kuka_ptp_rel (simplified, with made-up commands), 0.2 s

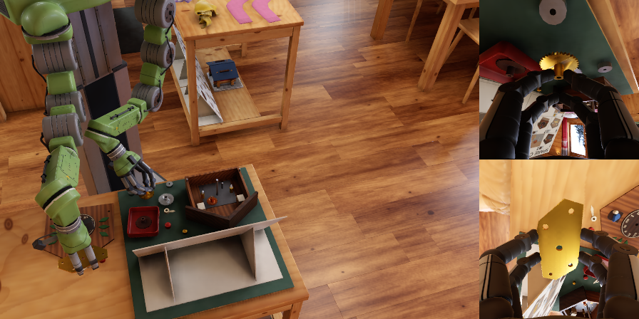R joints 32 39 57 14 126 140 -71, 568 -499 220, 0 0 -100, -97 25 0, 51, tips 19 -33 146, 18 34 146, -18 34 146, -18 -34 146. L joints -69 5 24 82 93 129 117, 392 -157 72, 62 18 -76, -29 96 -1, 9, tips 18 12 147, 18 -13 147, -18 -5 146, -18 7 146. Torso joints 681. Base. Camera 1287 -717 1277, -45 53 -72, 74 68 3

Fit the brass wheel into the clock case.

R: PTP_REL {A1 0.01, A2 0.07, A3 -0.11, A4 0.00, A5 0.03, A6 -0.04, A7 0.03}
R: GRIP(36.1)
L: PTP_REL {A1 0.06, A2 0.14, A3 0.63, A4 -0.07, A5 -1.00, A6 1.31, A7 -1.09}
L: GRIP(0.0)
L: SET_index({index_x 0.0, index_y 2.8, index_z -0.5})
L: SET_middle({middle_x 0.0, middle_y 2.7, middle_z -1.3})
L: SET_ring({ring_x 0.0, ring_y -1.1, ring_z -1.0})
